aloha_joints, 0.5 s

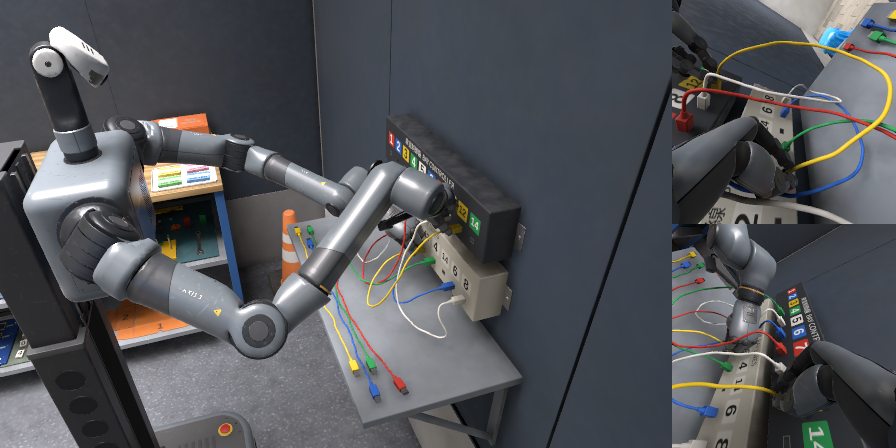R joints 48 35 -13 87 63 -71 -49, 722 -184 285, 50 0 -86, 32 93 19, 0, tips 17 36 124, 24 52 125, 6 45 64, -13 42 57. L joints 62 30 -67 75 52 -31 -12, 719 -41 123, 49 0 -87, -33 93 -19, 0, tips 17 -31 124, 24 -48 124, 6 -45 64, -14 -42 57. Torso joints 707. Base. Camera 277 -961 870, 21 81 -55, 96 -28 -4
[1.090, 0.522, -1.169, 1.314, 0.906, -0.543, -0.202, 0.00, 0.017, -0.031, 0.124, 0.024, -0.048, 0.124, 0.006, -0.045, 0.064, -0.014, -0.042, 0.057, 0.832, 0.619, -0.223, 1.517, 1.104, -1.237, -0.855, 0.00, 0.017, 0.036, 0.124, 0.024, 0.052, 0.125, 0.006, 0.045, 0.064, -0.013, 0.042, 0.057, 0.707, 0.000, 0.000, 0.000]

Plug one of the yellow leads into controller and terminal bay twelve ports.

[1.110, 0.502, -1.178, 1.245, 0.953, -0.516, -0.255, 0.00, 0.019, -0.050, 0.119, 0.023, -0.038, 0.119, 0.006, -0.045, 0.064, -0.013, -0.042, 0.057, 0.819, 0.624, -0.218, 1.541, 1.096, -1.232, -0.849, 0.00, 0.018, 0.049, 0.121, 0.024, 0.044, 0.121, 0.006, 0.044, 0.067, -0.013, 0.042, 0.059, 0.707, 0.000, 0.000, 0.001]
